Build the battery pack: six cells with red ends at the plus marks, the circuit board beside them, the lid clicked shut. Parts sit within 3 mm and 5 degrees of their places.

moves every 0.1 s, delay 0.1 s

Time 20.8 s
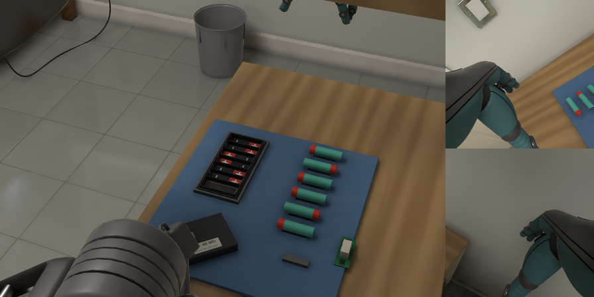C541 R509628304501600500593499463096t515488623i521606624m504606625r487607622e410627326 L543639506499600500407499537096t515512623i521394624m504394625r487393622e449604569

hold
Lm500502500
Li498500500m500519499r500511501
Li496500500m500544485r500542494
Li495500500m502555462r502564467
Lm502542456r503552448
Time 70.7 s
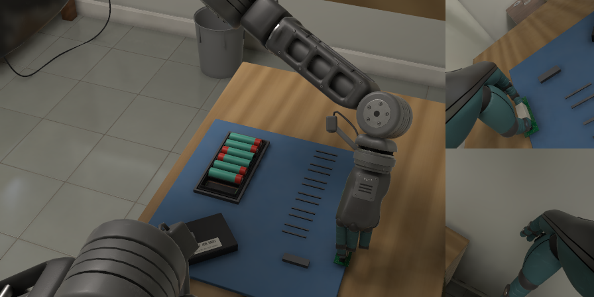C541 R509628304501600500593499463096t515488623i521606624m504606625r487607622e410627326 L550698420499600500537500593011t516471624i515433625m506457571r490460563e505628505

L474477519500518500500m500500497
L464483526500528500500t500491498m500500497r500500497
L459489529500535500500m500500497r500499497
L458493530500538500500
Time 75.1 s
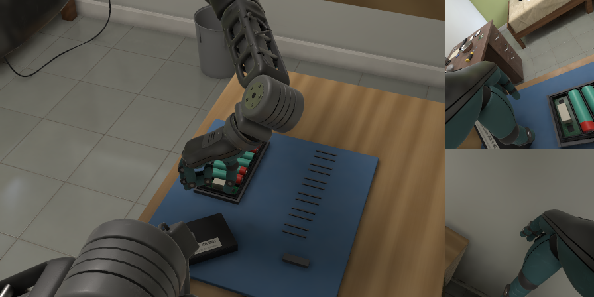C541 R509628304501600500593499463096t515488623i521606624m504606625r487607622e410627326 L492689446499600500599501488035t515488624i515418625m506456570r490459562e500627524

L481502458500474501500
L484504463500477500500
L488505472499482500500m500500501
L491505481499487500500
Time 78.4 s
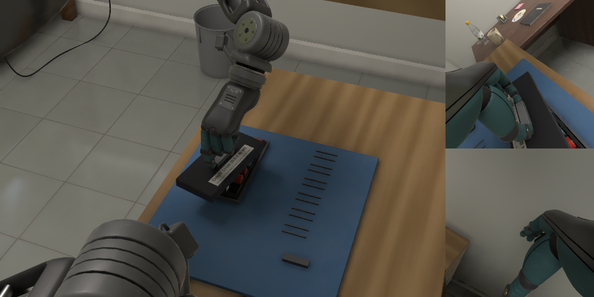C541 R509628304501600500593499463096t515488623i521606624m504606625r487607622e410627326 L499685464499600499553502585024t515481624i515427625m507456563r490458556e483607560

L510506523500489500500
L505504511500494500500
hold
hold
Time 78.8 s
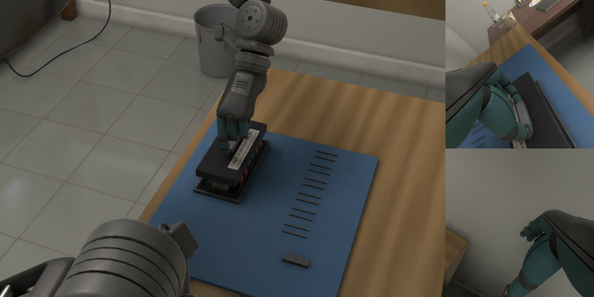C541 R509628304501600500593499463096t515488623i521606624m504606625r487607622e410627326 L504688474499600499538502592025t515481624i515427625m507455563r490457556e482597566

hold
L500505500
L500510500
L500512499
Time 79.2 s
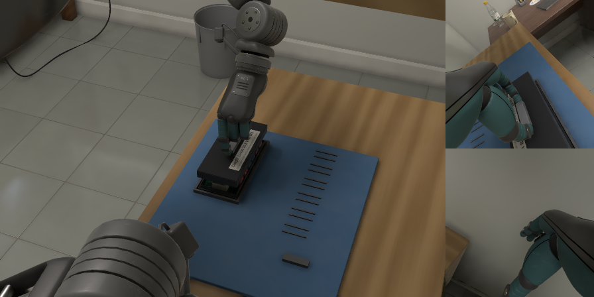C541 R509628304501600500593499463096t515488623i521606624m504606625r487607622e410627326 L504689474499600499537501593025t515481624i515427625m507455563r490457556e482597566

L500510499
L500509500
L500507500
L500506500
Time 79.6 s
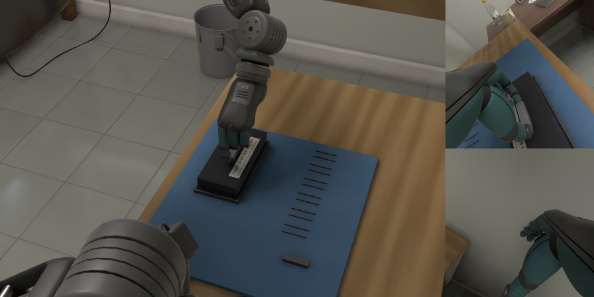C541 R509628304501600500593499463096t515488623i521606624m504606625r487607622e410627326 L504693474499600499537502593025t515481624i515427625m507455563r490457556e481601565

L500505500
hold
L500501501
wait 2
L500504500
L500508500
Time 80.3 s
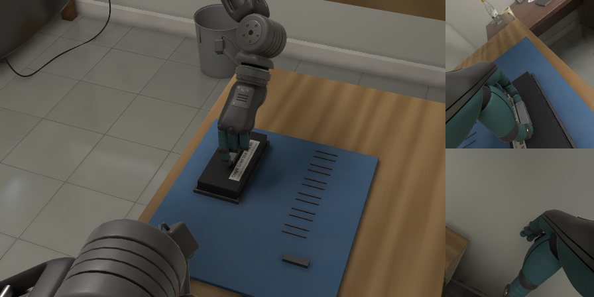C541 R509628304501600500593499463096t515488623i521606624m504606625r487607622e410627326 L504695474499600499537501593025t515481624i515427625m507455563r490457556e481602564

L500511501
L499514501
L499515501
L499515502
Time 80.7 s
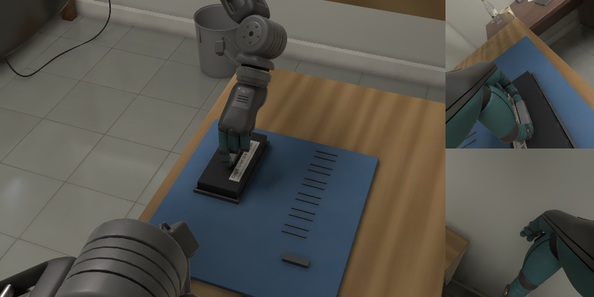C541 R509628304501600500593499463096t515488623i521606624m504606625r487607622e410627326 L504695474499600499537501593025t516481623i515427625m507455563r490457556e481603564

L499512502
L499507502
L499502502
L499498502
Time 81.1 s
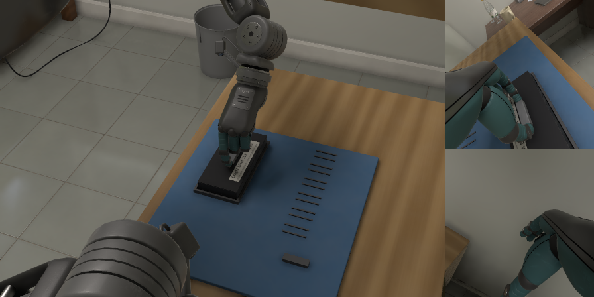C541 R509628304501600500593499463096t515488623i521606624m504606625r487607622e410627326 L504695474499600499537501593025t516481623i515427625m507455563r490457556e481603564

L499496501
L500495501
hold
L501497500
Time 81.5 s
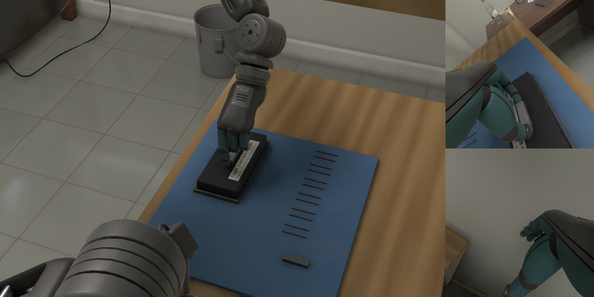C541 R509628304501600500593499463096t515488623i521606624m504606625r487607622e410627326 L504694474499600499537501593025t515481624i515426625m507455563r490457556e481602565

hold
hold
L500501500
L500504500t502490499
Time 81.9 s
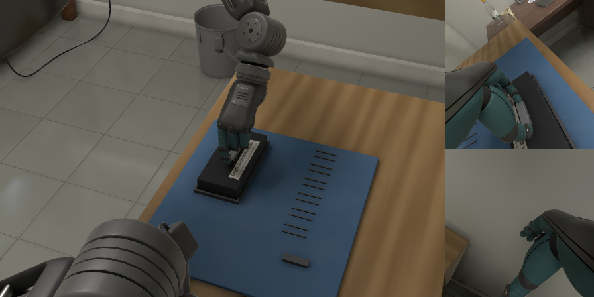C541 R509628304501600500593499463096t515488623i521606624m504606625r487607622e410627326 L504694474499600499537501593025t515481624i515427625m507455563r490457556e481601565

L500504500
hold
L500502501
hold
hold
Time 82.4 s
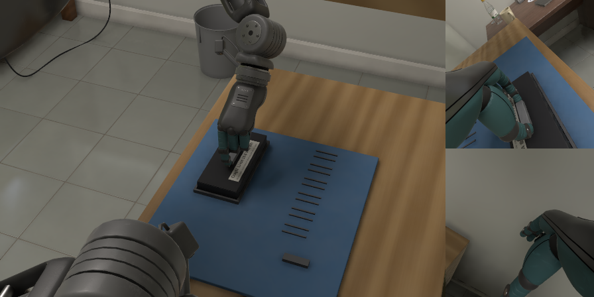C541 R509628304501600500593499463096t515488623i521606624m504606625r487607622e410627326 L504695474499600499537501593025t515480624i515426625m507455563r490457556e481602564

L500501501t501493499i501508499
L500500501t500498500i500503500
L500499501t500501500i500499500
L500497500t500503500i500497500
L500490500t500505500i500496500
L500480500t500517500i500483500m500501505r500502504
